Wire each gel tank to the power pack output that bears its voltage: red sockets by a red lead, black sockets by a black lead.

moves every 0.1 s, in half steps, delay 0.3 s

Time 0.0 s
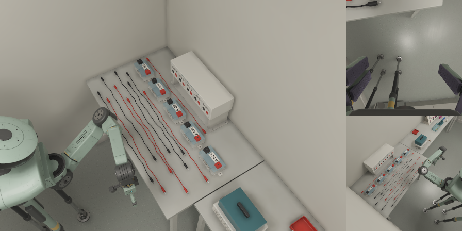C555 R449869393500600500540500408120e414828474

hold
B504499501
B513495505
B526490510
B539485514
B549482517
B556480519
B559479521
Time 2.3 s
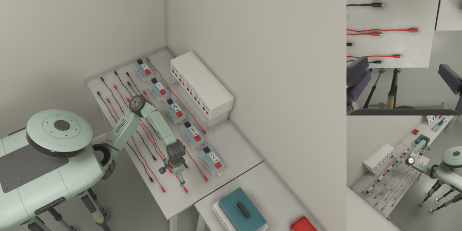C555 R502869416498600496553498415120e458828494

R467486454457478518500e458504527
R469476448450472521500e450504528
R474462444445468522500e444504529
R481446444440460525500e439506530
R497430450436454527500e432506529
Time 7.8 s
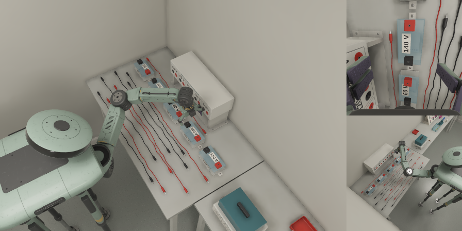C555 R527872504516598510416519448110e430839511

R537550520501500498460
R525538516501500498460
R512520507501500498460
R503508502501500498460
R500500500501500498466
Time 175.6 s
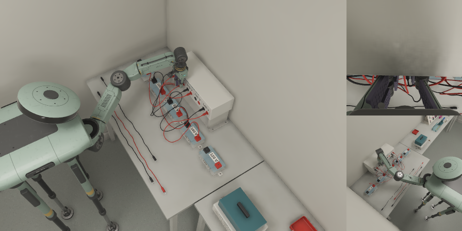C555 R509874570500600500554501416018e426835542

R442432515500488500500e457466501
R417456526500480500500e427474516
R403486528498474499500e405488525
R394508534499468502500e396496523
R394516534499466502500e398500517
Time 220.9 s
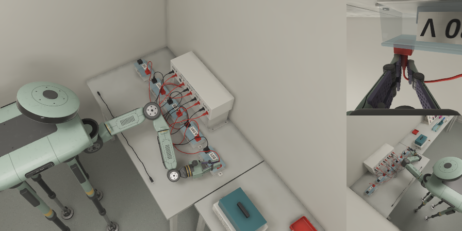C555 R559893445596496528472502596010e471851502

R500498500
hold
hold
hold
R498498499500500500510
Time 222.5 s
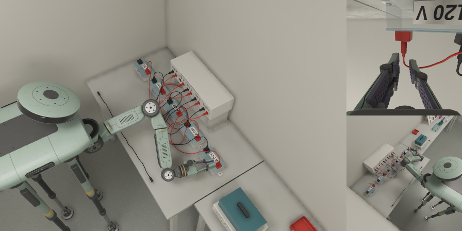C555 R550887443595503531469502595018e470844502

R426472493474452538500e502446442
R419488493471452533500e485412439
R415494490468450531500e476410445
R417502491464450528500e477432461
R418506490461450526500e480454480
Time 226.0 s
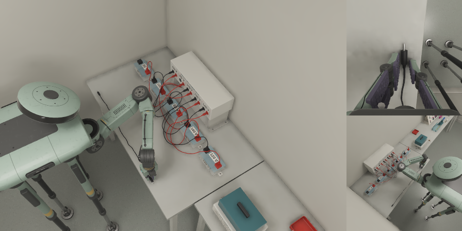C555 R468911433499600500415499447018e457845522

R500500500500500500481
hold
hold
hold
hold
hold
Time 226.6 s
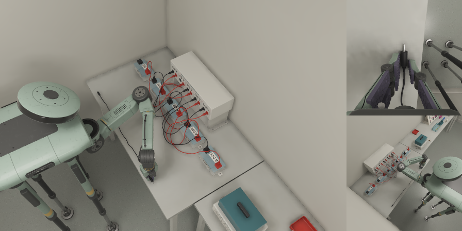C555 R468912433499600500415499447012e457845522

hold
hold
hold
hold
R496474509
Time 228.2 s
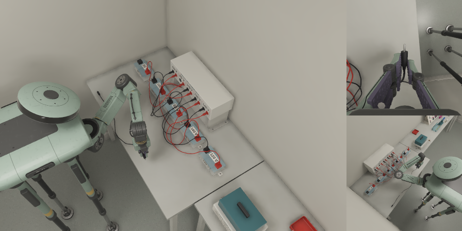C555 R458883458500600499407500463010e433840540

R468492608502520501500e343484514
R468492605502520501500e357492502
R468492605502520501500e365496491
R468492608502522501500e370486477
R468492608503522500500e380482467
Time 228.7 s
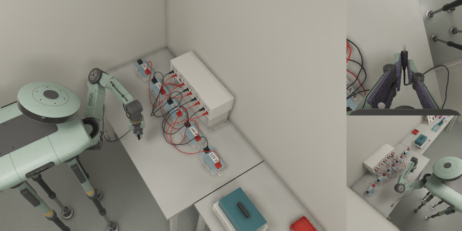C555 R450881487500600499402500481010e394840552

R469492604501522498500e402488465
R469492604500522500500e419494468
R469492606502522501500e430488467
R469492606503522500500e447494471
R471492605503524500500e456490473
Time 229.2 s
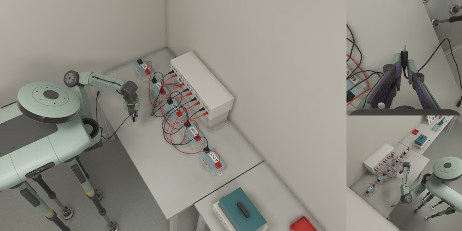C555 R442879515500600499400500501010e361838546

R469492606503524500500e467498481
R469492606503522500500e476494482
R472492603508522499500e479488482
R473492602517520497500e479496485
R475492598530518490500e467516484
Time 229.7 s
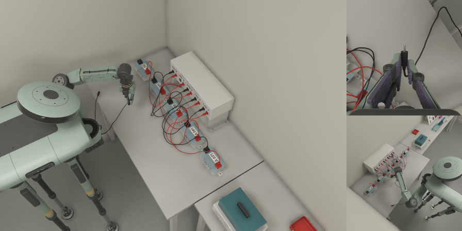C555 R433877544500600499402500522010e346837539

R477494592541516485500e455526477
R479494586547516483500e447534471
R481492587549516481500e444546469
R480490589547516477500e445560467
R480490592547516477500e446568465
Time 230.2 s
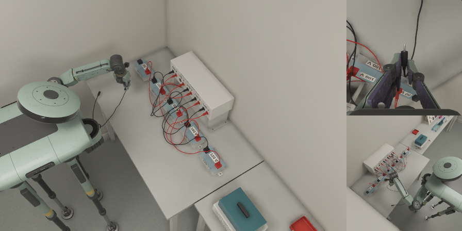C555 R426875570509597522407500538010e338839534

R480490592546514474500e453578466
R479490593544516473500e459596468
R483492594544516473500
R492494599544516470500e487604481
R507498602544516467500e503606490
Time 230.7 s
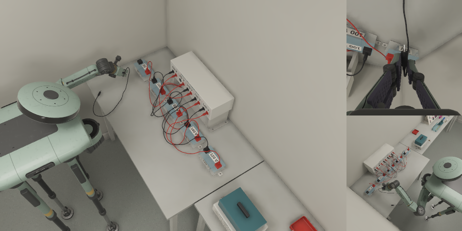C555 R420872595534576555414501551010e324855526

R524500599542514469500
R542506598542514466500
R562516592539516467500e540562524
R572524585538516466500e535520530
R569530575534514468500e533490536
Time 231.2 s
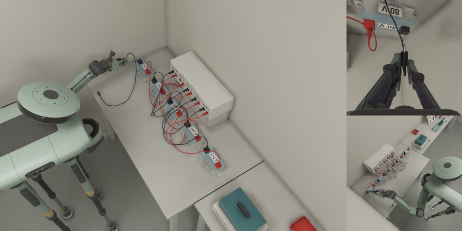C555 R421871621558539571422501563010e322881522

R553542553525510476500e528482533
R537550534516506485500e523482527
R523548517e515496516
R509536504e509510504
R503522500498500499500
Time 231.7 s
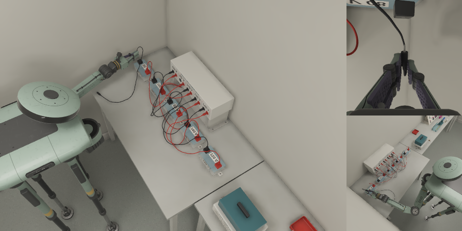C555 R436880640572502569431501572010e331886530

hold
R503502500
hold
hold
R500500500502500497500
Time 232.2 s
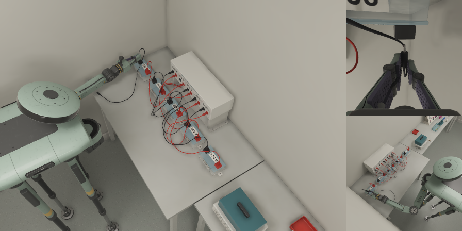C555 R438887642573499569431502573010e333886532

R500502500505500494500
R501502498508500493500
R501502498508500493500e506528495
R501502498506500492500
R501502498505500494500e505520496
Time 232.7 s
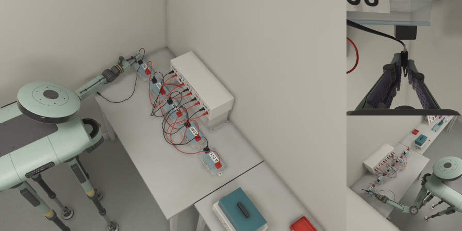C555 R438887642573496569431502573010e334888531

Re502512497
R500500500e501506498
Re500498500
Re500498500
Re500500500
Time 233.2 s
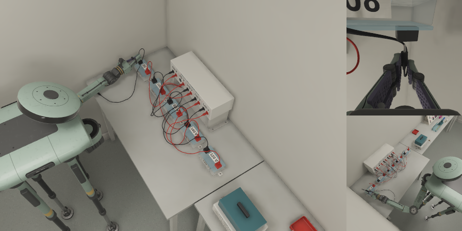C555 R438887641572489568431502573010e335894530

hold
Re498500499
R499502502e500500500
R499506502500502503500e500498500
R500508500
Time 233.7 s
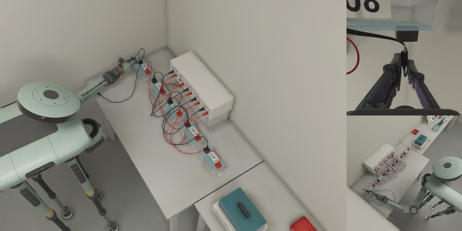C555 R438887641572489568431502573010e335894530

R500508500500500500500
R500510500
R500508500
R498506499
R497506500
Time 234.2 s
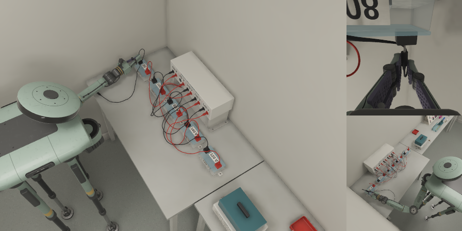C555 R438889641573490568432502573010e336895530

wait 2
R502502501
hold
R500502500
R500506500
R500510500
R500520500
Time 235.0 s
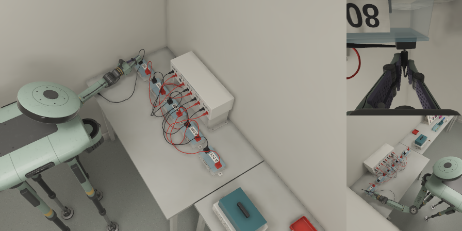C555 R438890641573490568432502573010e336896530

R502532501
R502534501
R502534501
R502530501
R502528501
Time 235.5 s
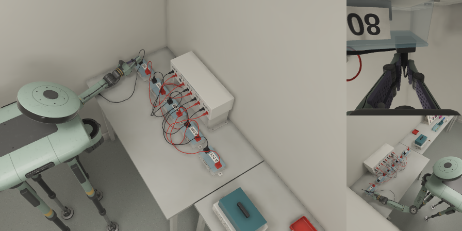C555 R438892641573488568432502573010e337898529

R502522501
R502514501
R502508501
R500500500
hold
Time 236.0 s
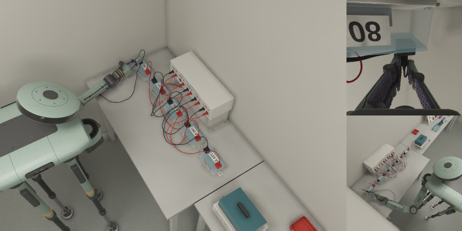C555 R438893641572487568432501573010e337899529

R500500500
hold
hold
R500500500500500500510
R500500500500500500508
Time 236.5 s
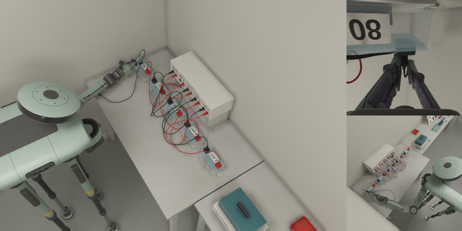C555 R438893641573490568432502573010e336897530

hold
hold
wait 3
Re501508498
Re504516495
R500500500
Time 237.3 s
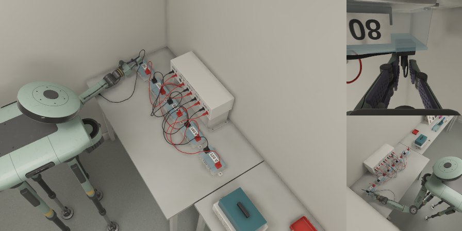C555 R438893641573490568432502573018e336897530

Re504510498
hold
Re504510498
Re505512496
hold
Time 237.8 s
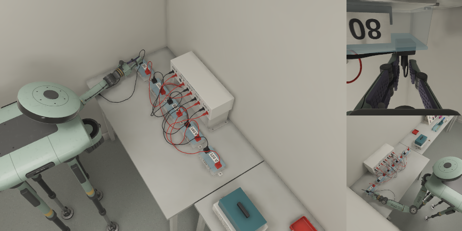C555 R438893641573490568432502573018e337900529

Re504510498
hold
Re505512496
Re505512496
Re505514496
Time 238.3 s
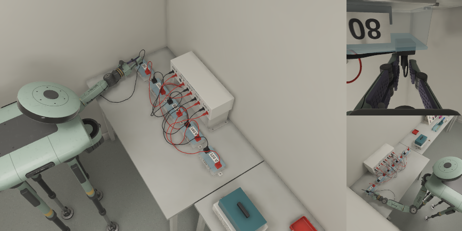C555 R438893641573490568432502573018e338902528

Re505514496
Re508516496
R496498495e503514492
R478494479e481504479
R458482462e453486466
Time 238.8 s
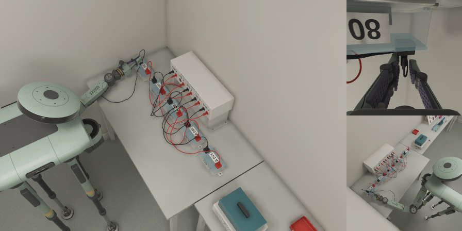C555 R438893641573490568432502573018e339905527

R455448460e437448474
R466420465499502502500e434408489
R473410463493512510500e435372494
R477416453484522518500e441352489
R474434437479532529500e451356479
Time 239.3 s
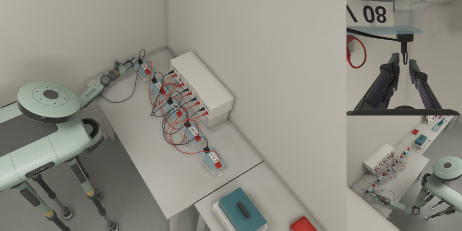C555 R431887635572489568432502573018e331902522

R471458424474538538500e464382471
R467478419475542544500
R466486421477544545500
R463492426481544546500
R460496429486544547500e513422502
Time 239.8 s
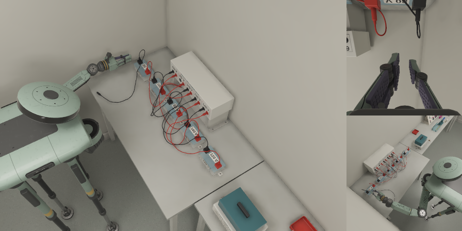C555 R424869621585514551448501585018e317868518

R454498434489544546500
R449498441492544549500
R443500449496544549500
R437502451501546550500
R433504456505546548500
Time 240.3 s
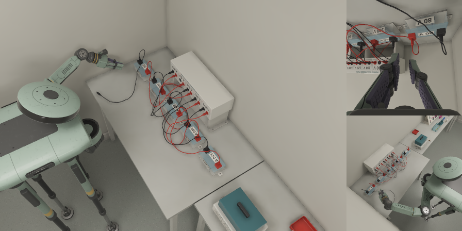C555 R413867601582556513484501599018e318846516

R429506461507544548500e518468506
R428510463512544548500e508480499
R427520464515544548500e498498496
R430538467519544546500e488504486
R438556472521542543500
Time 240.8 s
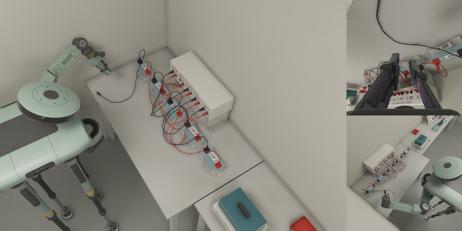C555 R395867589549586489523500597018e324833517

R457570481522540538500
R477574491518532530500e484522491
R490568497510518517500e485546507
R497550500e489546509
R500526500e495522504
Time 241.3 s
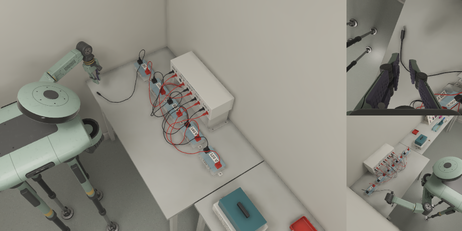C555 R379878581508600496558499582018e320833513

hold
hold
hold
R499528502500502500500e494532505
R496560505500504500500e487564508
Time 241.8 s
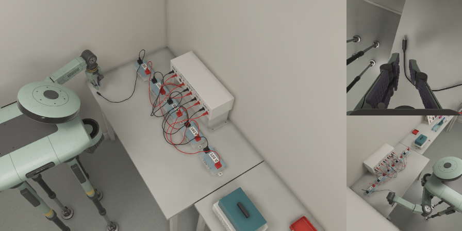C555 R377889580500600500564500577018e318840514

R495576504500504500500e489574509
R495572504500504500500e492564507
R497560500e493546500
R499546502e498544503
R500532500e497534500
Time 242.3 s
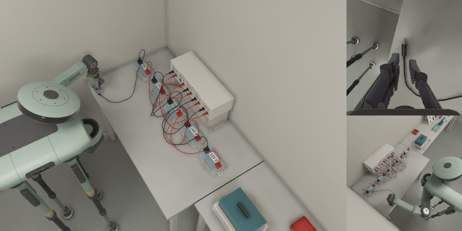C555 R377902581500600500566500575018e316851515

R500520500
R500512500
hold
hold
R500498500500500500481
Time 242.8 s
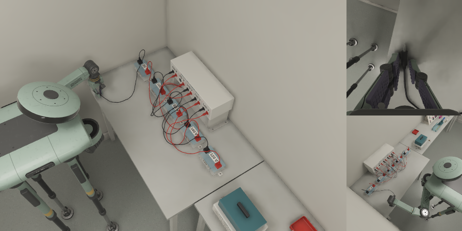C555 R376911581500600500566500575018e315861515

hold
R500500500
hold
hold
hold
hold
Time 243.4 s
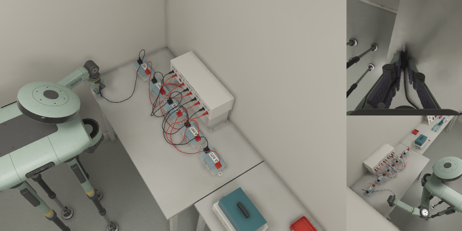C555 R376912581500600500566500575011e315861516

hold
hold
hold
R508476493
R515446486500502500500
R523422482500512500500e506442499
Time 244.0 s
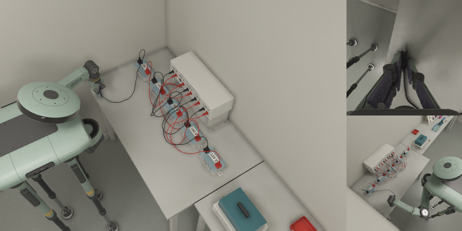C555 R376912581500600500566500575010e315861516

R532408476500524500500e511420498
R546408474500532500500e520426507
R562416473498534499500e529424511
R575432475498538499500e536436522
R585446475500538500500e542458533
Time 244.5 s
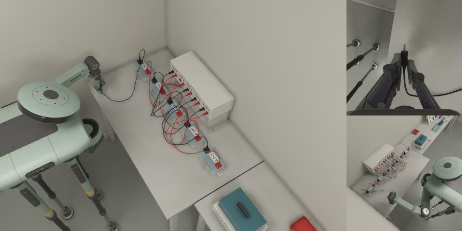C555 R381896578500600500573500569010e317849515

R588464478500538500500e544478542
R590472479498538499500
R589476480498538499500
R586478481500538500500
R586478481500538500500
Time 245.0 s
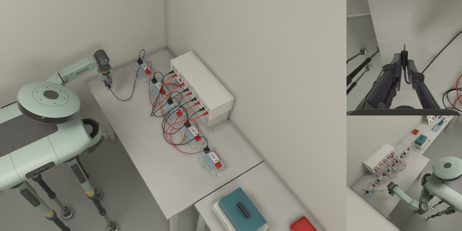C555 R401880570500600500592500540010e327836522

R586478481500538500500
R585478482500538497500
R583478481500538497500
R583478481500536500500
R583478481500536500500
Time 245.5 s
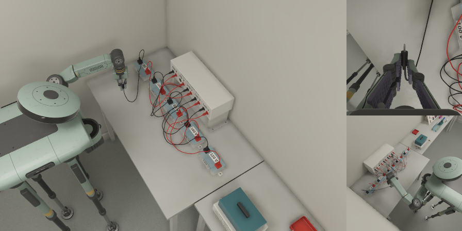C555 R425873565499600500600501505010e342832534

R586478481500538500500
R586478481501538498500
R585478482501538498500e579486518
R588480485501538498500
R592484493500536500500
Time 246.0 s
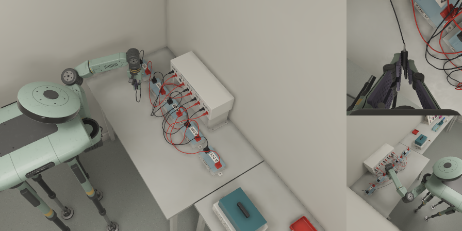C555 R447867559499600499595500470010e362830543

R595488505500536500500
R594498524501538498500
R593508543501538498500
R586520558501536498500
R577530564501534498500
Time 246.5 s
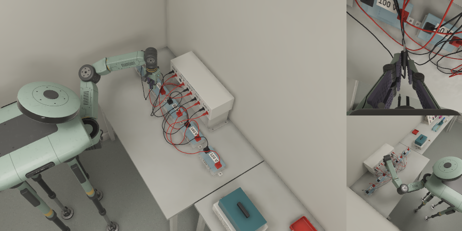C555 R472862557499600499580500439010e387828547

R562538558501526498500
R549540545501516498500
R535536530
R521530518
R509518511
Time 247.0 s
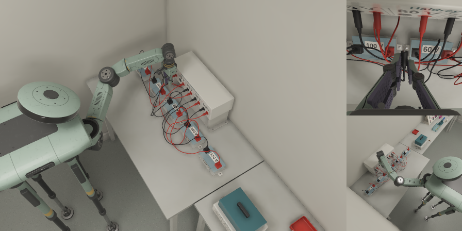C555 R494868570499600499556500417010e412834547

hold
R500500500501500498500
hold
hold
R503498502498500503500
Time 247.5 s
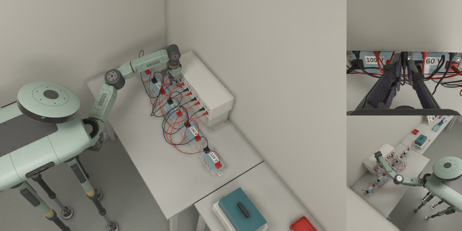C555 R499874575499600499554500416010e417837546

R508496506495498506500
R511498505
R508500506500500503500
R508500506
R508500506
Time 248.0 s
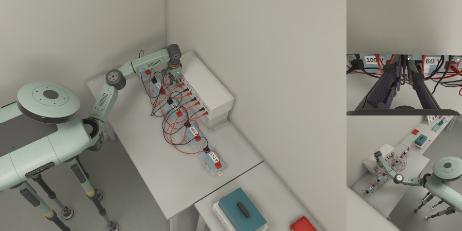C555 R500874575498600498554499416010e420837545

R511500505
R511500508
R516500512
R519500514
R518500513
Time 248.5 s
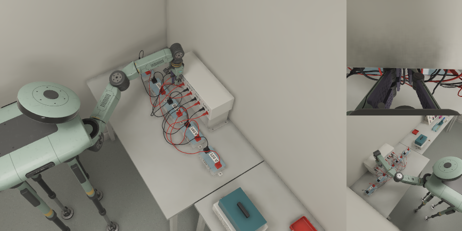C555 R502874576496600498554500416010e425837543

R519502511
hold
hold
R508500506
R505500504
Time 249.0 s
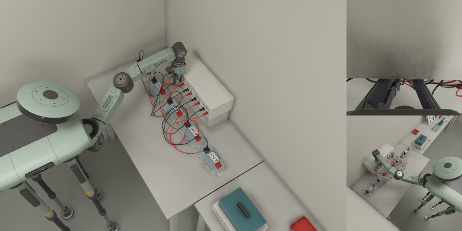C555 R505873578495600497554500416010e431837541

R502500501
R498500499
hold
hold
hold
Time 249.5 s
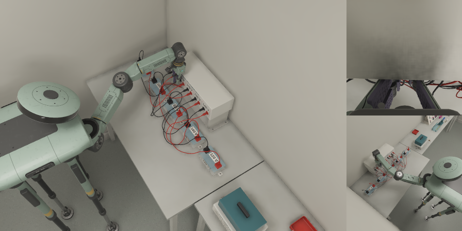C555 R505874578496600498554500416010e429837542

hold
R498498499500500500510
R498498499499500502508
hold
hold
R499486502
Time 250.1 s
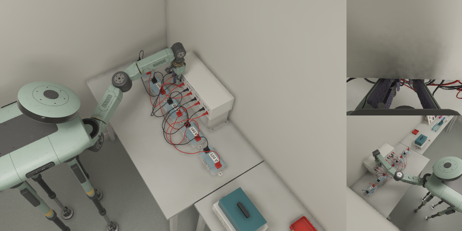C555 R504874578496600498554500416013e428837542

R497458500
R489432492
R471424479
R449430468501500498531
R430452457
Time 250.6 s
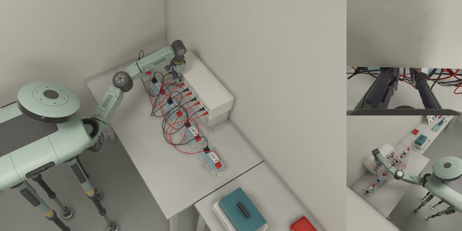C555 R504868577496600498554500416018e430835540

R419476451
R415492448
R412498444498500499500
R412500444e395494508
R412500444
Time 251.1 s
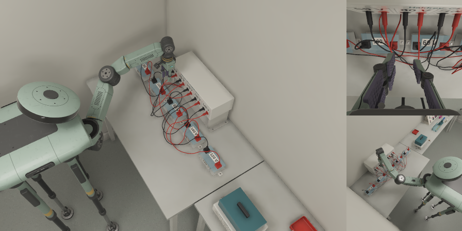C555 R488854567497600499554501416039e412827544

R412500444
R419500448498500499500
R427500454
R441500462
R454502471
